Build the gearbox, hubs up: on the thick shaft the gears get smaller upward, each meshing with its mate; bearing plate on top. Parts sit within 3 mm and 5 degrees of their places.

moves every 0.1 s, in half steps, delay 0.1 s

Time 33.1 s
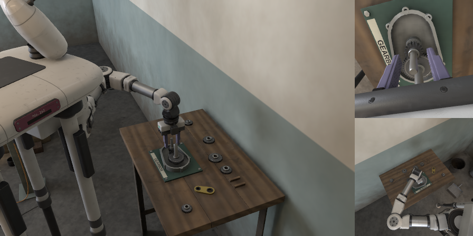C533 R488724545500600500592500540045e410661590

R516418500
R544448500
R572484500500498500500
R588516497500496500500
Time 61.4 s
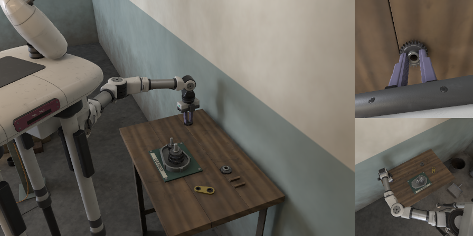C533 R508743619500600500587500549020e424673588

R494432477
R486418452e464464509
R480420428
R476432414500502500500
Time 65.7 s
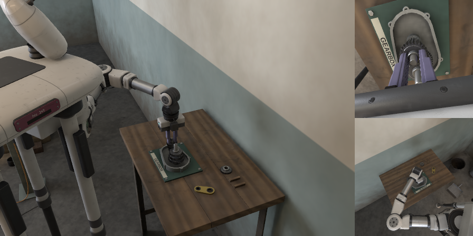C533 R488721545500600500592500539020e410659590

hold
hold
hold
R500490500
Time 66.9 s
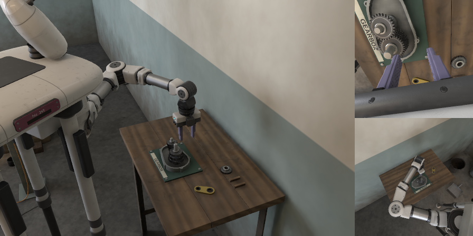C533 R508712538500600500591500541046e428653585

R594550464499494498500
R593552465500494497500
R591556466502494499500
R589558466
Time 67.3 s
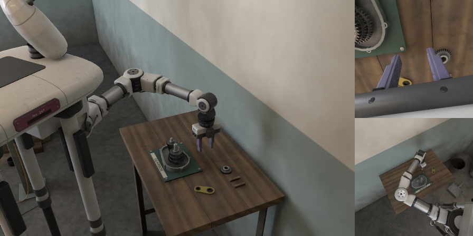C533 R527722530500600500589500545046e447658577

R587562467499496498500
R578560472500496497500
R560552479502496499500
R538538487
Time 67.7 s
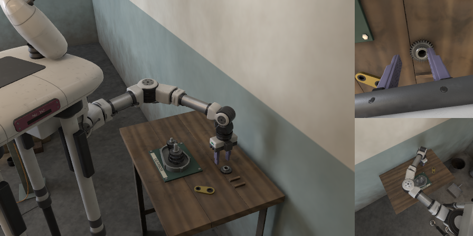C533 R545735523499600500588501548046e463666565

R516518494
R504504499
hold
hold
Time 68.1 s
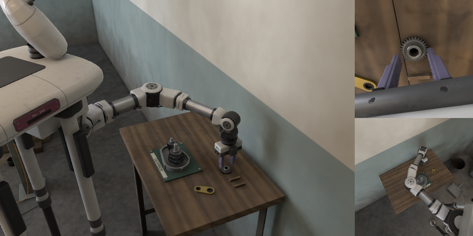C533 R548738522499600500587500549046e467668561

R501518502
R500532503499502498500
R498526501
R500510500
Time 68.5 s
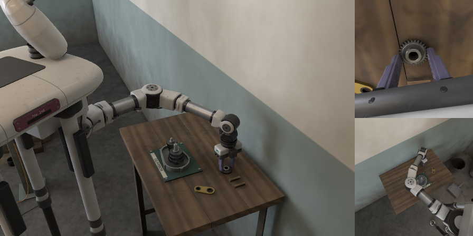C533 R548742522500600500588500548046e467670561

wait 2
R500500500500500500460
R500498500500500500460
R500498500500500500460
hold
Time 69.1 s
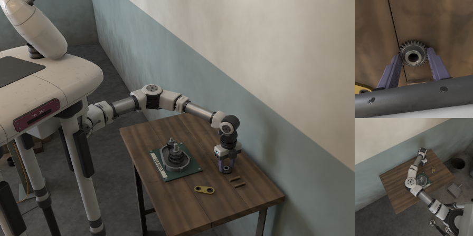C533 R548743522500600500588500548046e467671561

hold
R500500500500500500470
hold
hold
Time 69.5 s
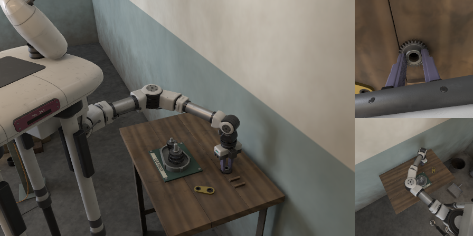C533 R548743522500600500588500548027e467671561

R497496500
R490472500
R478442505
R458424512
R437420515
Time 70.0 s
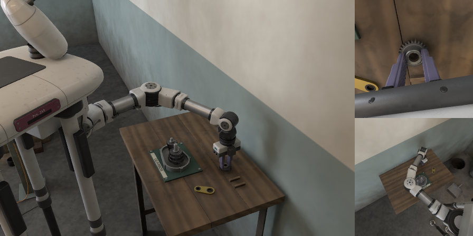C533 R546737522500600500588500548027e465668563

R423424517501504502500e440464550
R415432516e433466550
R409442518500506503500
R406446521498506501500
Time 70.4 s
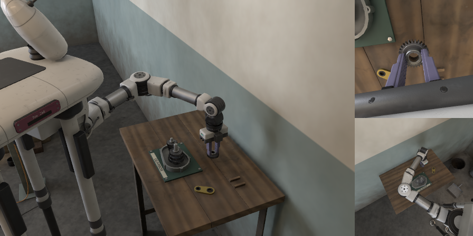C533 R531721526501600500589499546027e453659573

R403454521498506501500
R400460520498506501500
R397472520500506503500
R400484520501506502500
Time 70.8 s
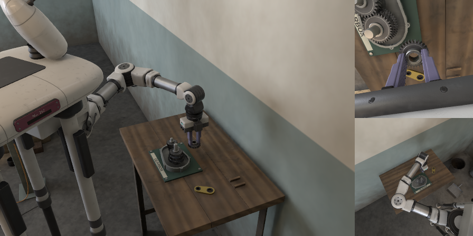C533 R510711530501600500591499542027e436653582

R423504517
R449520511
R478518505
R493506501498500501500
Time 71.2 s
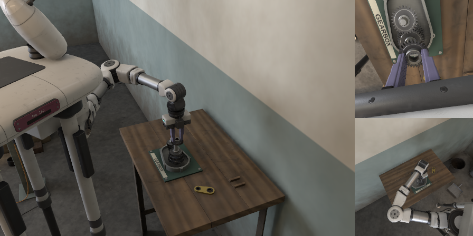C533 R494711533501600501592499540027e421652587

hold
R500500500
hold
hold
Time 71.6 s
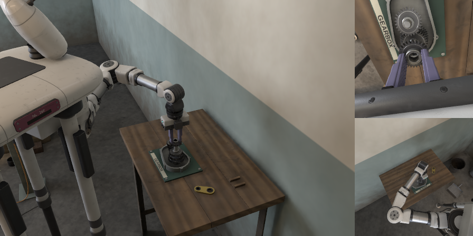C533 R493712534500600500592500540027e420653588

hold
R498500501
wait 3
R502502499
R502506499
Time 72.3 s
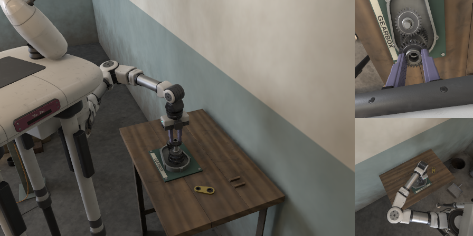C533 R493712534500600500592500540027e420653588

R502510499
R500510500
R500506500
hold
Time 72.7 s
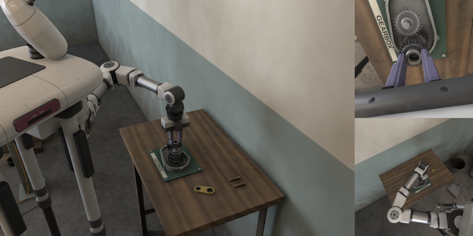C533 R493714534500600500592500540026e420654588

hold
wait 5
R500516500500498500500
R500532500500494500500
R500534500
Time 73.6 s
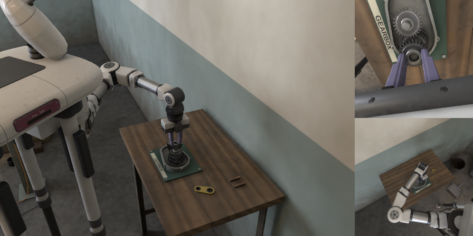C533 R493717534500600500591500541026e420655588

R500524500
R500514500
hold
hold
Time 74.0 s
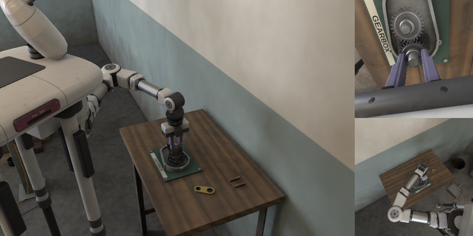C533 R493721534500600500591500542026e420657588

R500500500
hold
hold
hold
R500500500500500500527
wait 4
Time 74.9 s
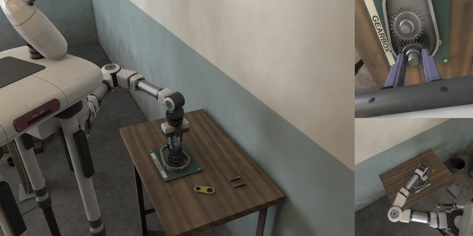C533 R493721534500600500591500542036e420657588

hold
R500490500
R500464500
R505448491
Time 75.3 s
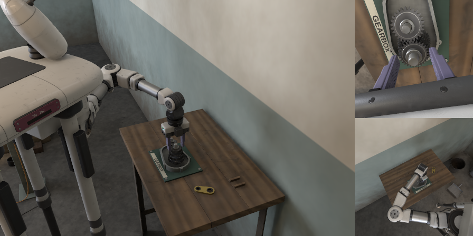C533 R493720534500600500591500542053e420657588

R517458473
R533486452500492500500
R548516432500472500500
R554538421500456500500
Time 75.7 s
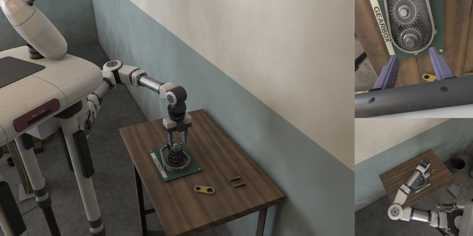C533 R496712528500600500590500544053e426652586

R556550420502444499500
R554556421502436499500
R553558423500432500500
R551562424499434498500
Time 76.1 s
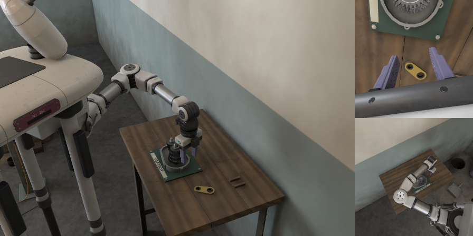C533 R508722511500600500566500575053e446654577

R548564426500440497500
R545562435502450499500
R535552451500466500500
R521538469499482498500
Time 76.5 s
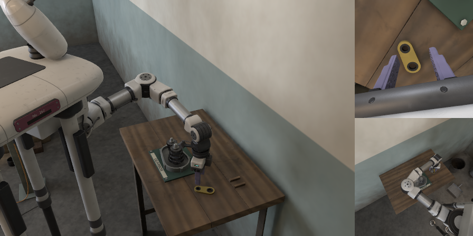C533 R519735496499600501528500596053e463660565

R510518487
hold
hold
R498518501500502500500
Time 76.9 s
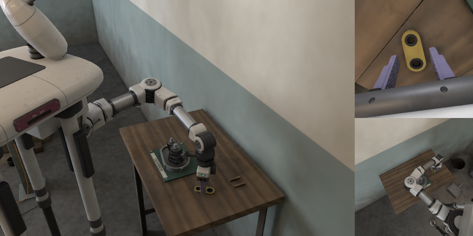C533 R522740492500600500520500598053e467664561

R500532500
R500526500500502500500
hold
hold
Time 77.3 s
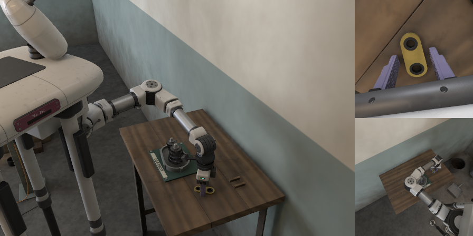C533 R522745492500600500521500598053e467666561

hold
R500500500500500500460
R500500500500500500460
R500500500500500500460
hold
R500500500500500500460
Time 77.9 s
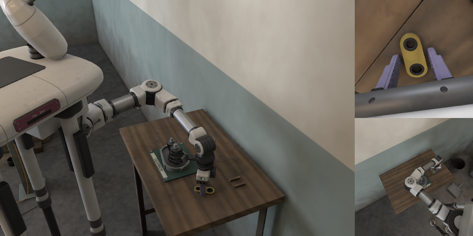C533 R522745492500600500521500598041e467666561

hold
R500494500e498502501
R498468504e492492509
R493436511
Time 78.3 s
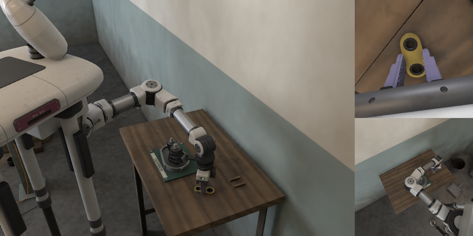C533 R522745492500600500521500598029e467666561

R485412526500504500500
R473408540500512500500
R462412557500530500500
R454426569500546500500
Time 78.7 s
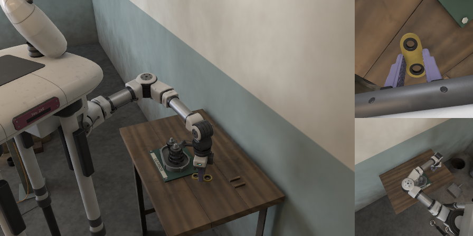C533 R518728497500600500525500597029e461658567

R448440579500556503500
R444452586500560503500
R442464590498562501500
R441474592500564500500e397506548
